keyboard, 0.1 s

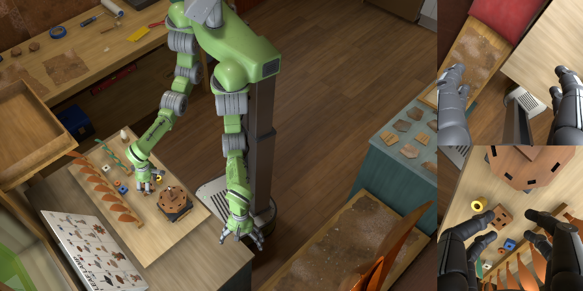R -390 1398 860, -5 100 6, -19 5 -98, 43, tips 18 -30 147, 18 30 147, -18 29 147, -18 -29 147. L 2 1351 570, 1 98 -20, -98 5 21, 126, tips 18 74 147, 18 -74 147, -18 -74 147, -18 74 147. Base. Camera 1540, -5 80 60, 100 6 0

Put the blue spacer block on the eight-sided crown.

R> a8 f1 w3 q4 l1
